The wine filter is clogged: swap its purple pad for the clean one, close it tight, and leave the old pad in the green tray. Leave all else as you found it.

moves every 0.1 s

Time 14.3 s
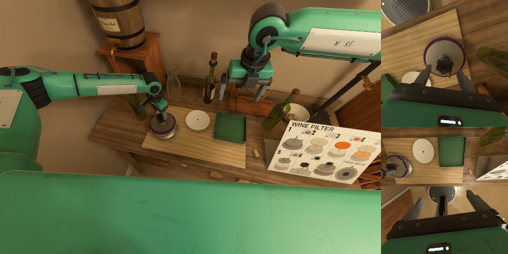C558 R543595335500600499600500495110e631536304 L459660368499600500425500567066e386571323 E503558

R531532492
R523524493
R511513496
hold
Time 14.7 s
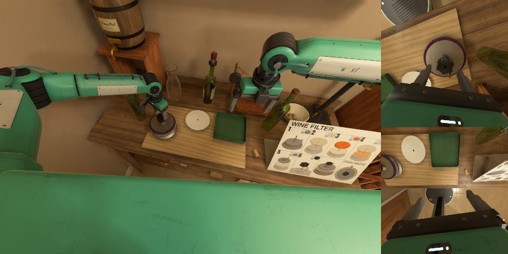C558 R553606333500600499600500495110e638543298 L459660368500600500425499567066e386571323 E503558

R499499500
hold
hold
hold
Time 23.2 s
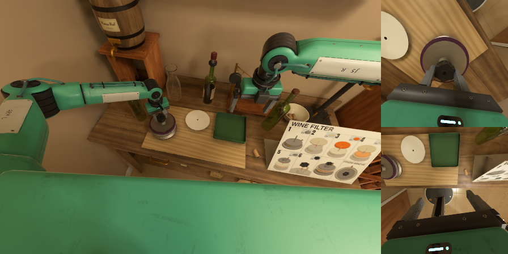C558 R553606333500600499600500495110e639542298 L458669368500600500409500458047e386580321 E503558

L499499498500455500500e501504499
L499499498500445500500
L499499499500443500500
L499499499500442500500
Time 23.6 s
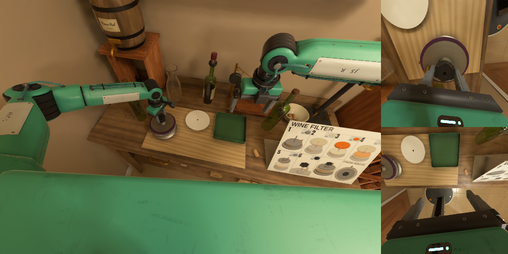C558 R553606333500600499600500495110e639542298 L458669368500600500459500409047e386582320 E503558

L499499499500442500500e502507499
L499499499500442500500
L499499499500442500500
L499499499500442500500
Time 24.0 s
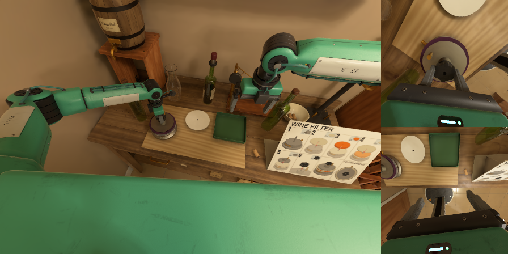C558 R553606333500600499600500495110e639542298 L458669368500600500540500408047e385586318 E503558

L499499499500442500500e502508498
L499499499500442500500
L499499500500442500500
L499499500500442500500e502510497
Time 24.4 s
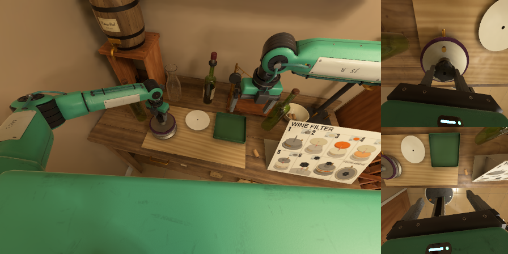C558 R553606333500600499600500495110e638542298 L459668368500600500595500468047e385590317 E503558

L499499500500442500500
L498499500500442500500
L498499500500442500500e502509496
L498499499500442500500
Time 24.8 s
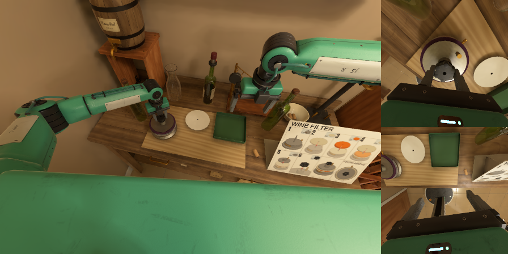C558 R553606333500600499600500495110e638542298 L459668368500600500587500549047e385594315 E503558

L498499499500442500500
L497500499500442500500e502511496
L497500499500446500500
L497500499500465500500
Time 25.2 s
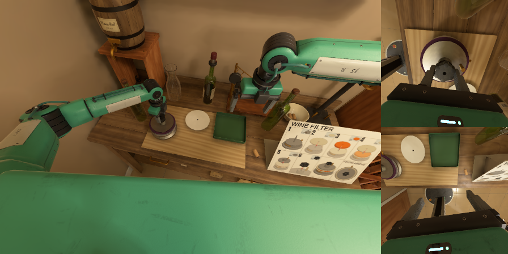C558 R553606333500600499600500495110e638542298 L459668368500600500524500597047e386598313 E503558

L497500499500486500500
hold
hold
L497500498500500500519
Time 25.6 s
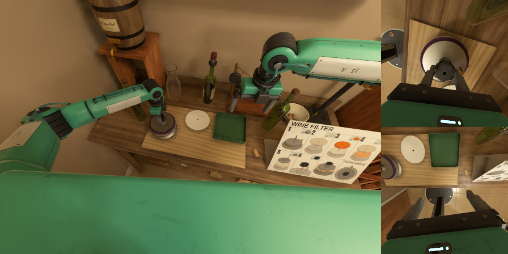C558 R553606333500600499600500495110e638542298 L459668369500600500512500599047e386599312 E503558

hold
hold
L500499499
L501499499500504500500
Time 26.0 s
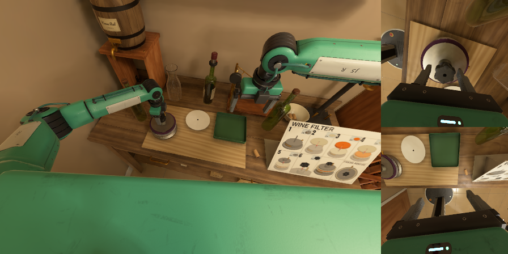C558 R553606333500600499600500495110e639542298 L458668368500600500511500599066e386599312 E503558

L501499499500524500500
L501499499501545500500e500490506
L500498499501556500500
L499498500500557500500
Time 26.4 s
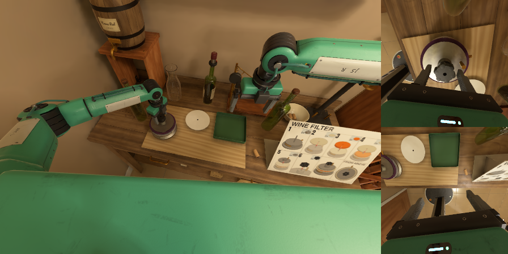C558 R553606333500600499600500495110e639542298 L459668368500600501560500580066e385595314 E503558

L499499499499557500500e502489507
L500499499500558500500
L501499499500558500500
L501499499500558500500e503490507
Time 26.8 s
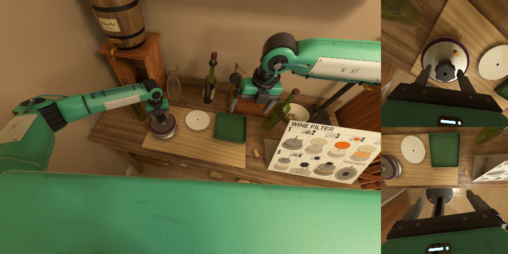C558 R553606333500600499600500495110e639542298 L459669368500600500600500509066e385592316 E503558

L500498500500558500500
L499498499500558500500
L500499499500558500500e503491506
L500499499500558500500
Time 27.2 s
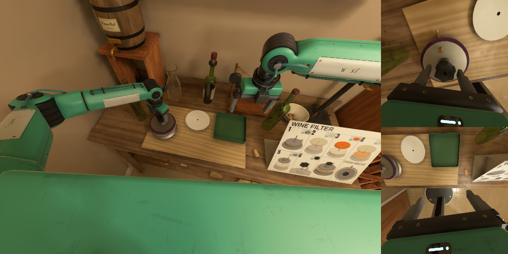C558 R553606333500600499600500495110e639542298 L459668368500600500573500432066e385587318 E503558

L500499499500558500500
L501499499500557500500e503492505
L500499499500557500500
L500499499501558500500
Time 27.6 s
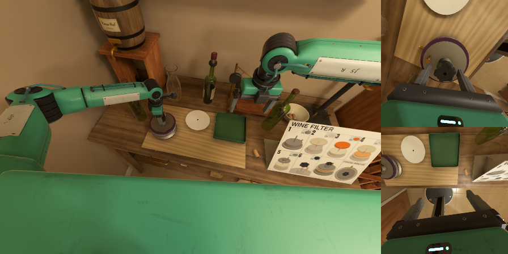C558 R553606333500600499600500495110e639542298 L459668369500600500499500400066e386584319 E503558

L500499499500558500500e503492505
L500498499500558500500
L500499499501558500500
L500500499501554500500e503493504
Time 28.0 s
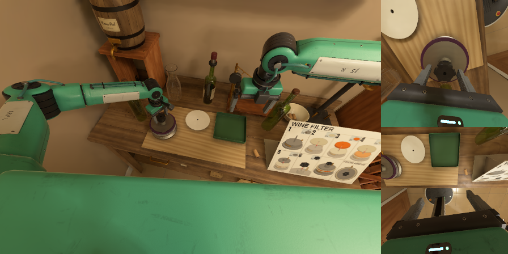C558 R553606333500600499600500495110e639542298 L459668368500600500425500434066e386580321 E503558

L500499499500535501500
L500498499
L500499499500502500500
L499499499500500499460
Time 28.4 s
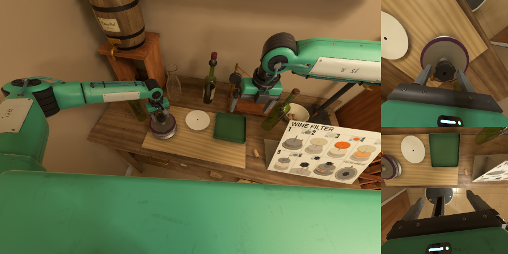C558 R553606333500600499600500495110e639542298 L459668368500600500408500460066e387579322 E503558

L499499499500500500460
L500499499500499500460
L500499499501499500460
L500499499501496500490
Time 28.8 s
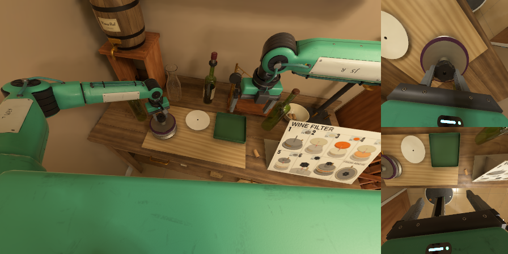C558 R553606333500600499600500495110e639542298 L459668369500600500409500459047e387579321 E503558

L500499499500477500490
L500499499500456500490
L500499499500444500500e501507498
L500499499500442500500
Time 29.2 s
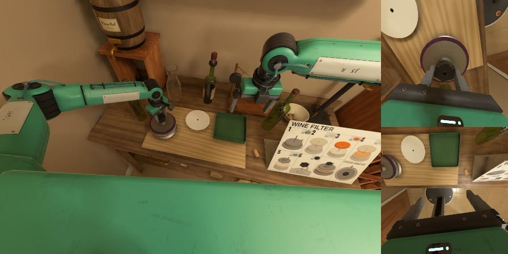C558 R553606333500600499600500495110e639542298 L459668369500600500441500419047e386581320 E503558

L501499499500442500500
L501499499500442500500e501508498
L501499499500442500500
L501499499500442500500
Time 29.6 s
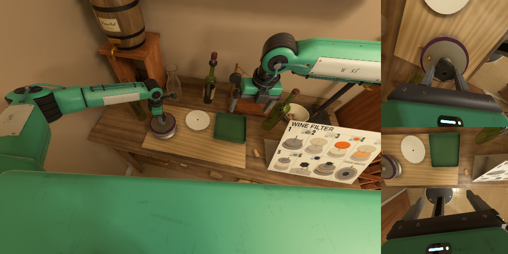C558 R553606333500600499600500495110e639542298 L459668368500600500521500402047e386584319 E503558

L501499500500442500500
L500499500500442500500e502508498
L500499500500442500500
L500499500500442500500
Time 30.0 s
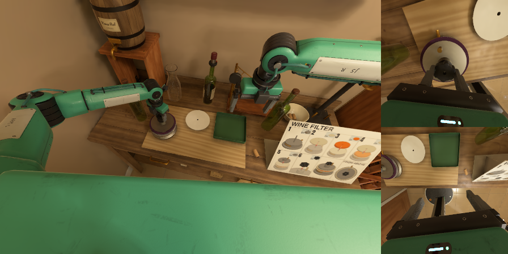C558 R553606333500600500600500495110e639542298 L459668368500600500586500450047e386588318 E503558

L500499500500442500500e502510497
L500499500500442500500
L500499500500442500500
L499499500500442500500e502510496
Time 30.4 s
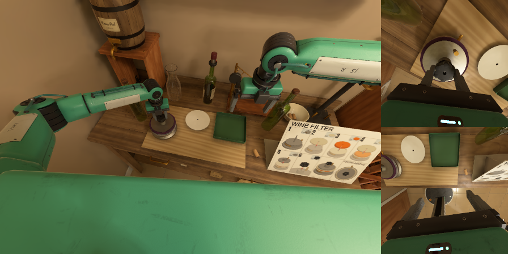C558 R553606333500600499600500495110e639542298 L459668368500600500595500530047e385592315 E503558

L499499500500442500500
L499500500500442500500
L499500500500442500500e503511496
L498500499500446500500
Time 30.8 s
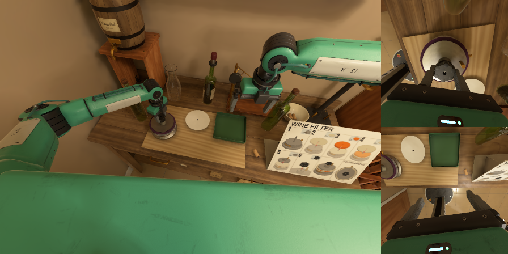C558 R553606333500600499600500495110e639542298 L459668369500600500541500591047e386597313 E503558

L498500499500465500500
hold
hold
L498500499500500500500
hold
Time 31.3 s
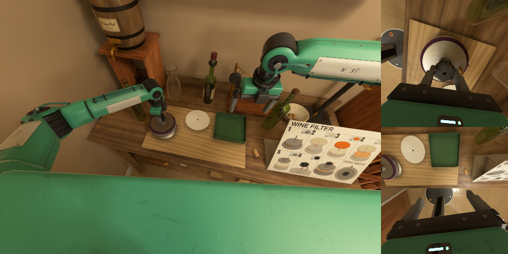C558 R553606333500600499600500495110e638542298 L459668369500600500511500599047e386599312 E503558

L498500499500500500519
hold
hold
hold
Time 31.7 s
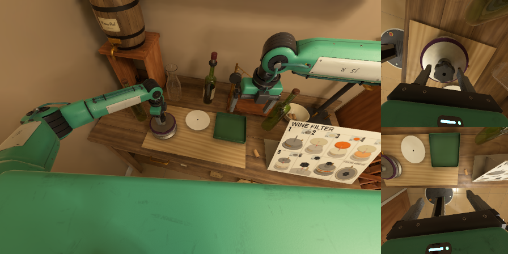C558 R553606333500600499600500495110e639542298 L459668369500600500511500599066e386599312 E503558

L500499498500504500500
L500499498500524500500
L500499499500545500500e501489507
L500499499501556500500
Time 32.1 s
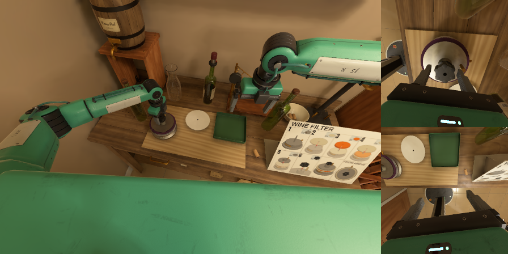C558 R553606333500600499600500495110e639542298 L459668368500600500543500590066e386597313 E503558

L500498500501557500500
L500499499500558500500
L500498499500558500500e502488508
L500499499500558500500
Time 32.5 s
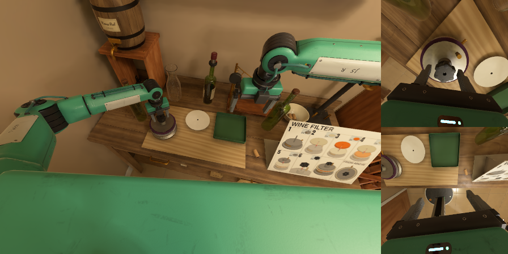C558 R553606333500600499600500495110e639542298 L459668368500600500596500529066e385592315 E503558

L500498499500558500500
L500499499500558500500
L500499499500557500500e504490507
L500499499500557501500
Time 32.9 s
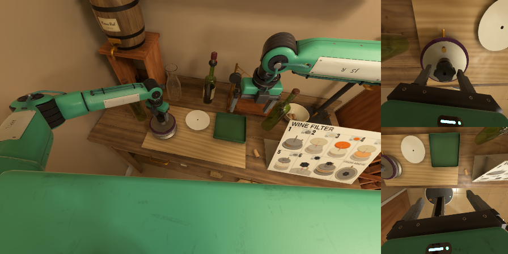C558 R553606333500600499600500495110e639542298 L459668368500600500586500449066e385588317 E503558

L500498499501558500500
L500499499500558500500e502491505
L500499499500558500500
L501499500500558500500
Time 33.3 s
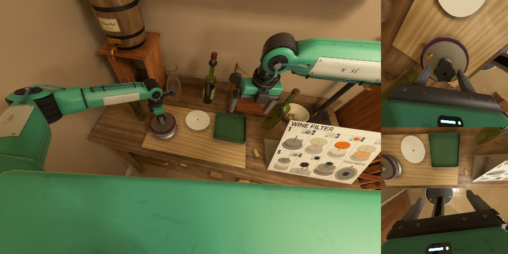C558 R553606333500600499600500495110e639542298 L459668369500600500520500402066e386584319 E503558

L500499499500558500500e504491506
L500499499501558500500
L500498499501558500500
L500499498500557501500
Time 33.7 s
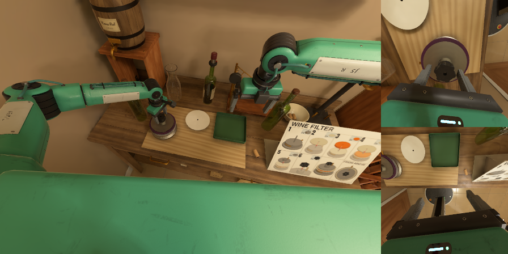C558 R553606333500600499600500495110e639542298 L459668368500600500440500420066e386581321 E503558

L500499499500554501500
L500499499500535500500e504495504
hold
L499499499
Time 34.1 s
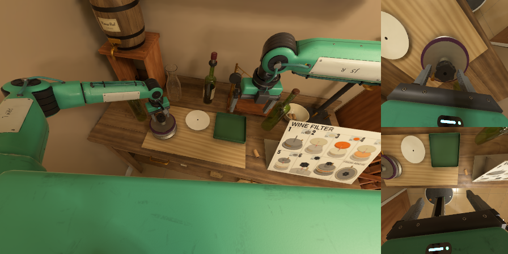C558 R553606333500600499600500495110e639542298 L459668368500600500408500460066e387579322 E503558

L499499499500500500460
L499499499500500500460
L500499499500500500460
L501499499501500500460
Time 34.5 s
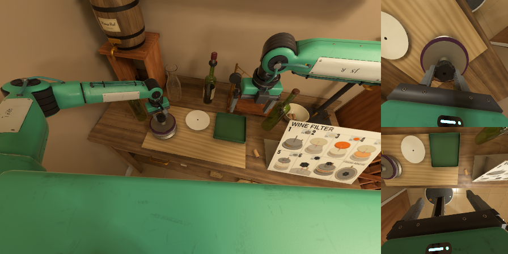C558 R553606333500600499600500495110e639542298 L459668368500600500408500460048e387579322 E503558

L501499499501496500490
L501499499500476500490
L501499499500455499490
L501499499501444499500e500507498
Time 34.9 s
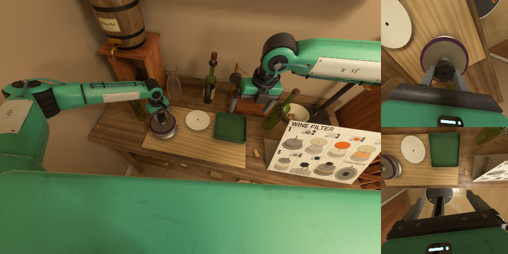C558 R553606333500600499600500495110e639542298 L459668368500600500426500433047e387580321 E503558

L501499499501442500500
L501499499500442500500
L501499499501442500500
L501499499501442500500e501509497
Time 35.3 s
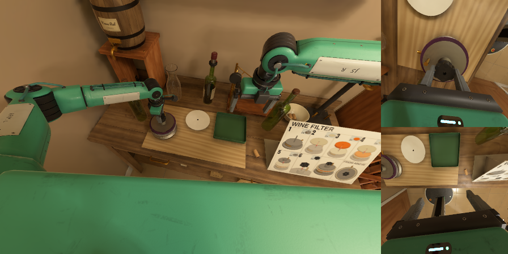C558 R553606333500600499600500495110e639542298 L459668368500600500499500400047e386583319 E503558

L501499500501441500500
L501499500501441500500e502508498
L501499500501442500500
L501499500501442500500
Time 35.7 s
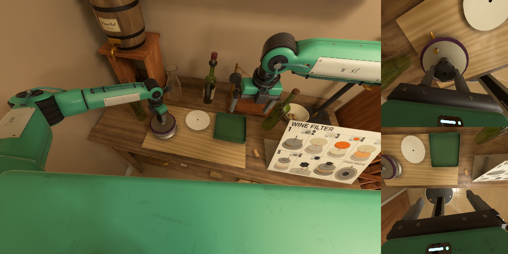C558 R553606333500600499600500495110e639542298 L459668368500600500574500432047e386587318 E503558

L500499500501442500500e502510497
L500499500501441500500
L500499500500441500500e503509498
L500499500500442500500
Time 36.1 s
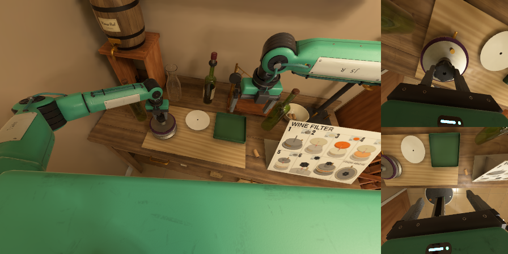C558 R553606333500600499600500495110e639542298 L459668368500600500600500510047e386591316 E503558

L500499500500442500500
L500500500500442500500e503510497
L500500499500442500500
L499500499500442500500
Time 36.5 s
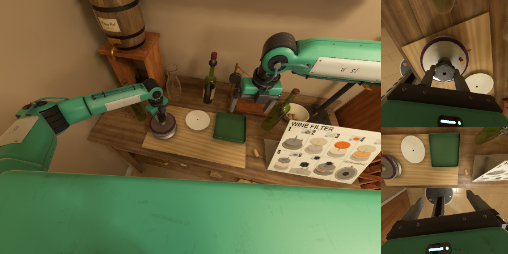C558 R553606333500600499600500495110e639542298 L459668369500600500560500580047e386595314 E503558

L499500499500446500500
L499500499500465500500e503506498
L499500499500486500500
hold
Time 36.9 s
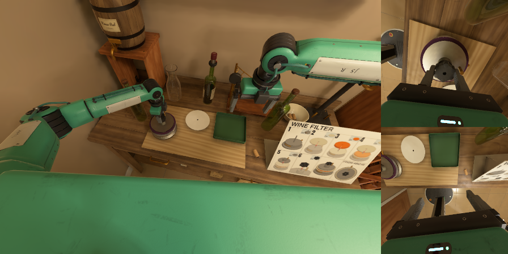C558 R553606333500600500600500495110e639543298 L459668369500600500512500599047e386598313 E503558

hold
L499500499500500500519
hold
hold
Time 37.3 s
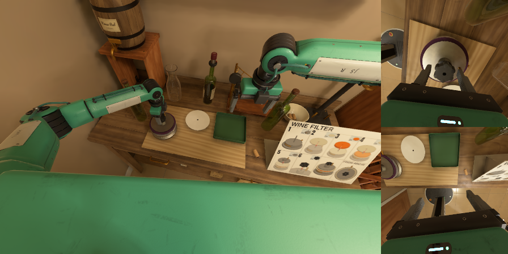C558 R553606333500600499600500495110e639543298 L459668369500600500511500599066e386598312 E503558

hold
L500499498500504500500
L500499499500523500500
L500498499500545500500
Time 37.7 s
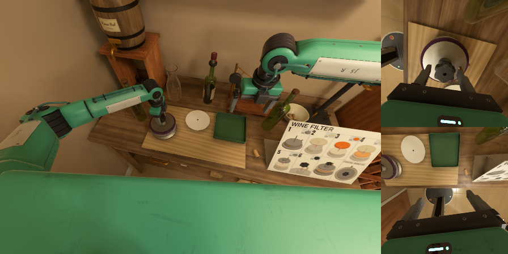C558 R553606333500600499600500495110e639542298 L459668368500600500524500597066e386598313 E503558

L500498500500556500500e501488508
L500499499500558500500
L500499499500557500500
L500499498500558500500e501490506
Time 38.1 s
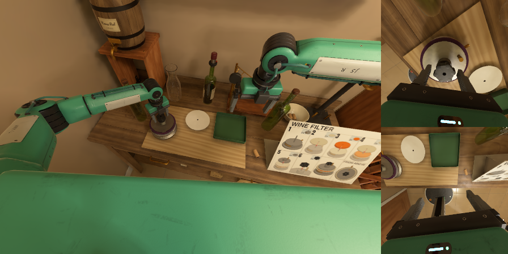C558 R553606333500600499600500495110e639542298 L459668368500600500587500549066e386593315 E503558

L500499499500558500500
L500499499500558500500
L500499499500558500500e502490506
L500499499500558500500
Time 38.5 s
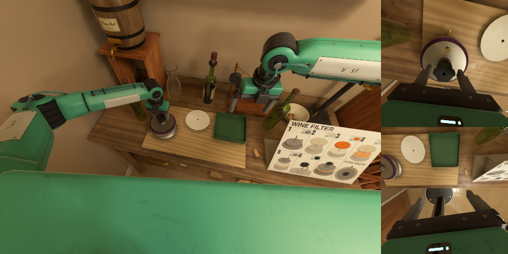C558 R553606333500600499600500495110e639542298 L459668368500600500595500468066e386589317 E503558

L500498500501557500500
L500499499500557500500e503491505
L500498499500558500500
L500499499500558500500
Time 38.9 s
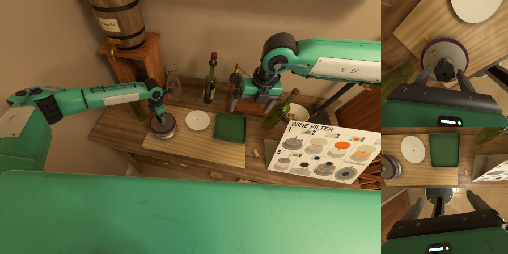C558 R553606333500600500600500495110e639542298 L459668369500600500540500408066e386585319 E503558

L500499499500558500500e503492505
L500499499501558500500
L500499499501558500500
L499499499500558501500e503492505
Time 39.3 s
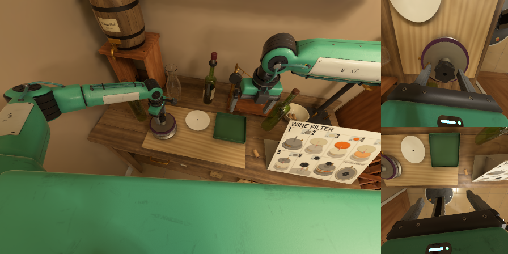C558 R553606333500600499600500495110e639542298 L459668369500600500458500409066e386582320 E503558

L499499499500558501500
L500499499500554500500
L500499498500534500500
L500499499500513500500
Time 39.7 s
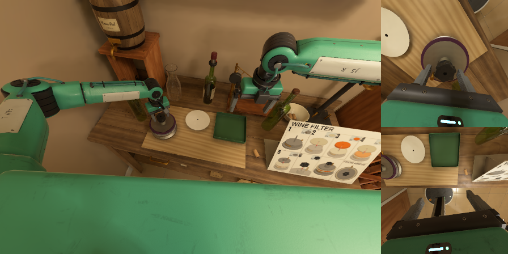C558 R553606333500600499600500495110e639542298 L459668368500600500409500458066e387579321 E503558

hold
L500499499500500500460
L500499498500500500460
L500499499500500500460
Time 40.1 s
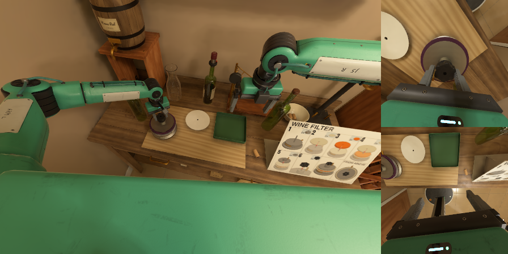C558 R553606333500600499600500495110e639542298 L459668368500600500408499460048e387579321 E503558

L501499499501500500490
L501499499501496499490
L501499499500477499490e501501500
L501499499501455500500
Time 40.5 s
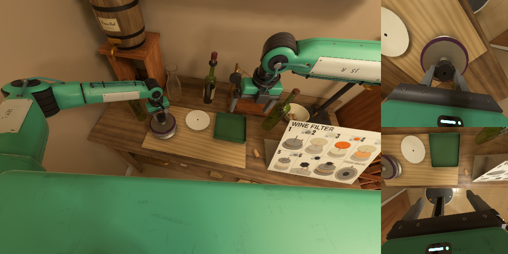C558 R553606333500600499600500495110e639542298 L459668368499600500414499449047e387579321 E503558

L501499499501444499500
L501499499501442499500e501509498
L501499499501442499500
L501499499501441499500
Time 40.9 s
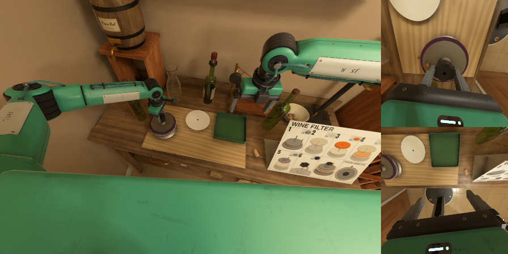C558 R553606333500600499600500495110e639542298 L459668368500600500478500402047e386582320 E503558

L501499499501441500500e501507498
L501499500501442500500
L501499500501442500500
L501499500501441500500
